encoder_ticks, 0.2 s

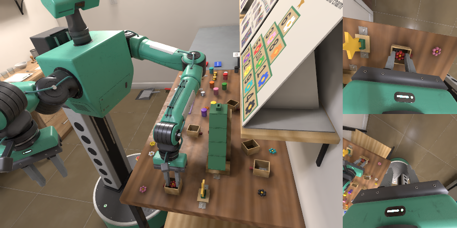R joints 37 116 -22 127 -63 90 -116, 333 -483 317, 0 0 -100, -65 -76 0, 41. L joints 82 -9 -100 78 82 -68 8, 501 -238 37, 4 -20 -98, -99 -16 -1, 27. Torso joints 608. Base. Camera 781 -629 697, -41 69 -59, 90 41 -14
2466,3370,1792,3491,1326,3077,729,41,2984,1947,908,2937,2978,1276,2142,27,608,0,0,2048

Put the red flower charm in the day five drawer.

2466,3370,1792,3491,1326,3077,729,41,2979,1947,905,2934,2974,1279,2141,0,608,0,0,2048
